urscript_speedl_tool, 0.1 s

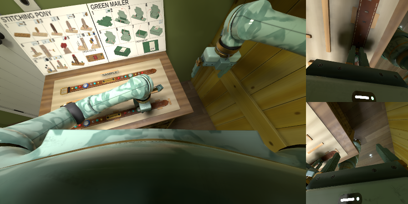R 242 369 298, 0 100 -1, 100 0 -1, 110. L -43 520 200, 0 100 0, 27 0 -96, 12. Base. Camera 1397, 0 91 40, 100 0 0

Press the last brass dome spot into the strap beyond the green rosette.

speedl(in_tool([0.000, 0.000, 0.000, 0.00, 0.00, 0.00]), a=5) # right
rq_move(0) # right
speedl(in_tool([0.000, 0.001, 0.020, 0.00, 0.00, 0.00]), a=5) # left
rq_move(255) # left
set_base([0.000, 0.000, 0.00])
